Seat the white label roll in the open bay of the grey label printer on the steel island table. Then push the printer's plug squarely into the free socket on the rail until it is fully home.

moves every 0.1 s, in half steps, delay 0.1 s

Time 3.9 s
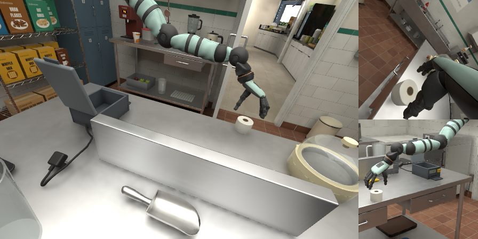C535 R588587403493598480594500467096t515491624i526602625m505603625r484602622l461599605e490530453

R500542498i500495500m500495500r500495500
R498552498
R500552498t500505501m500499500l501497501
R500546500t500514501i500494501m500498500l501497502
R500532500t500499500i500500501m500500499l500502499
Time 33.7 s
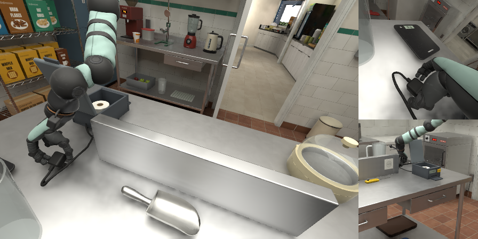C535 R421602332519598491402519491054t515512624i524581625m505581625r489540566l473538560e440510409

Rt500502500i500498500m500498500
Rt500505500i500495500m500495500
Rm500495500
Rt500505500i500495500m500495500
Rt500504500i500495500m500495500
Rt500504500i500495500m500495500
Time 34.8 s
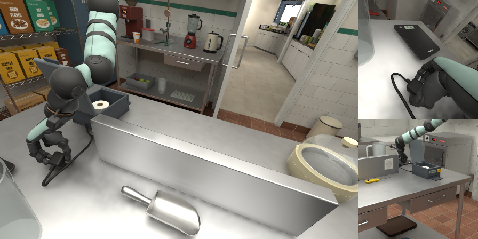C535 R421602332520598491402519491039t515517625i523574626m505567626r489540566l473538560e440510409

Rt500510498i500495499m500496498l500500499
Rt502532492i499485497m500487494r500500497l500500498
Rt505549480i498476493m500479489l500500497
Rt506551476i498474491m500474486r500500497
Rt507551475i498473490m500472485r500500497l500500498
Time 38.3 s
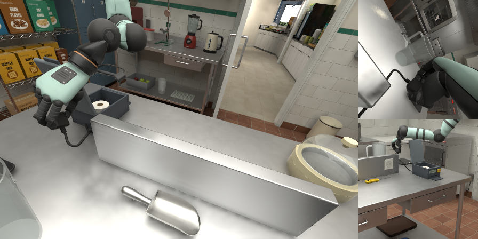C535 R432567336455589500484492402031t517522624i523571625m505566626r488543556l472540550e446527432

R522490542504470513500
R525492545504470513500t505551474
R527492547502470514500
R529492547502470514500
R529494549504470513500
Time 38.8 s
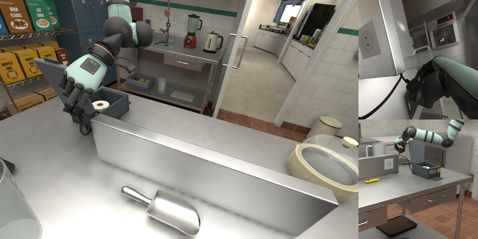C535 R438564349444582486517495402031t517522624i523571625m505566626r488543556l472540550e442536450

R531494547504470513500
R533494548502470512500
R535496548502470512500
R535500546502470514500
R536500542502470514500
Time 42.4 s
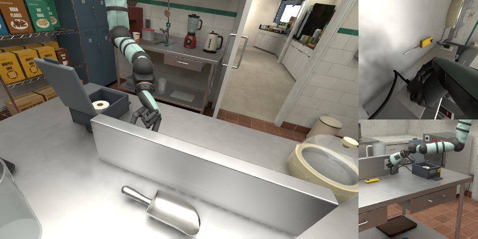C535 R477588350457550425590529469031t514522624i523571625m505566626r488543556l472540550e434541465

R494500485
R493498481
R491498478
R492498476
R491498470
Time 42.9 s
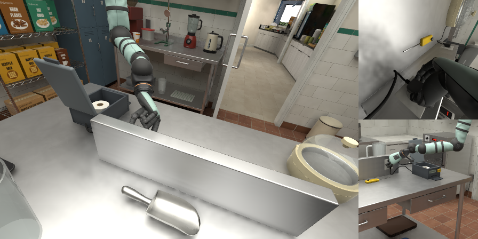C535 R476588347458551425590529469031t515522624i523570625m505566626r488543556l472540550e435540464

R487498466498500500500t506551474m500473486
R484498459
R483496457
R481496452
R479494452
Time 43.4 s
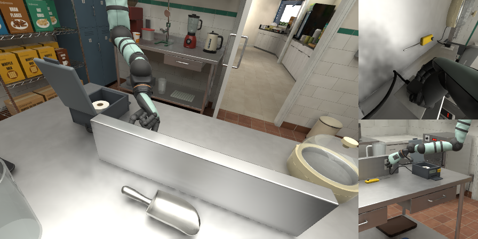C535 R476588346459551425591530470031t515520624i522568624m505564623r488543556l472540550e436540462

hold
hold
R485494469
R490494484
R495494495
R497494504
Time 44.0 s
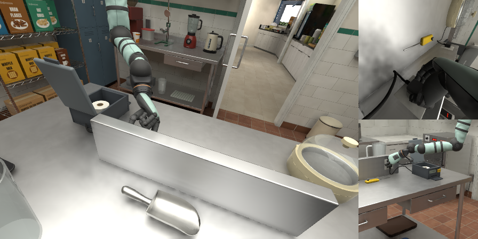C535 R476588346459551424591529470031t515520624i522568624m505564624r488543556l472540550e435540462

R497496504
hold
hold
Rt503529491i499486496m500485494
R499498504t500499500i500499500m500499500
Ri500501500m500501500
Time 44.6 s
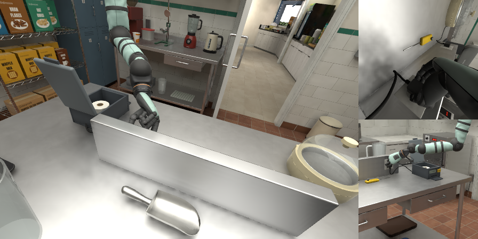C535 R476588346459550424591528469032t515521624i523570625m505565625r488543556l472540550e435540463

hold
Rt500500499
R500500502i500500499m500500499
Rt500496500i500503500m500504500
Rt500493500i501509500m500509499r500498504l500499504
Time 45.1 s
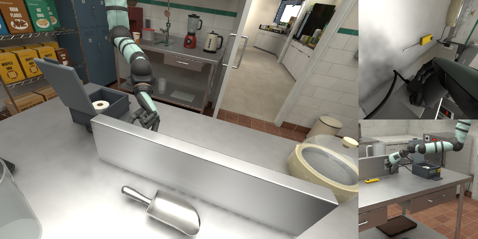C535 R476588347458550424590529469037t515519624i523573625m505568625r488543556l472540550e435540464

Rt500492501i501514501m500513500r500497506
Rt500493500i501513500m500512500r500497507l500499504
Ri501508500m500508500r500499506l500499505
Ri500502500m500504500
Ri500499500l500499504
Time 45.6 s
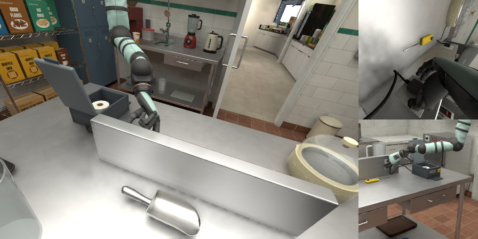C535 R476588347458550424590529469061t515509624i524588625m505583625r489540564l473538556e435540464

Ri500498500r500500501
Ri500498500
Ri500497500
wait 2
R506498523500498498500t500497500i500503500m500504500
R515498549501498496500t500495500i500505500m500505500
R518500564
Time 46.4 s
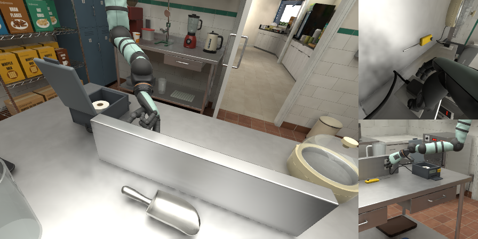C535 R476587348458550424591528469061t515508624i524585625m505585625r489540566l473538559e434541465

R519498562500500498500
R514500551502500498500
R509500534
R505498517
R503500509
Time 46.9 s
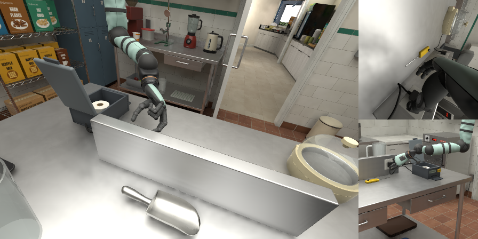C535 R481587363460552425591527470070t514504624i524589625m505589625r489540566l473538559e430542474

hold
hold
hold
hold
hold
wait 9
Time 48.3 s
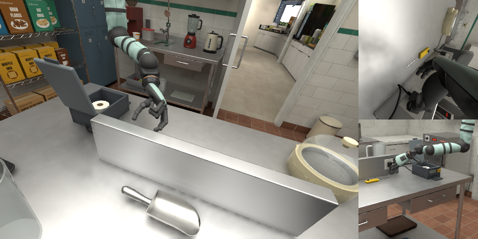C535 R481587364460552425591527470070t514504624i524589625m505589625r489540566l473538559e430542474

hold
hold
hold
hold
hold
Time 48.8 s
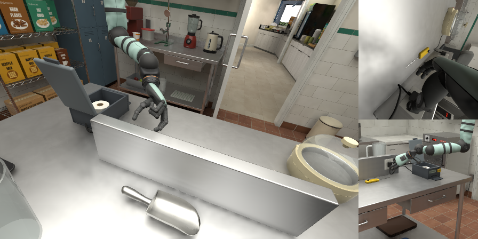C535 R481587364460552425591527470070t514504624i524589625m505589625r489540566l473538559e430542474

done
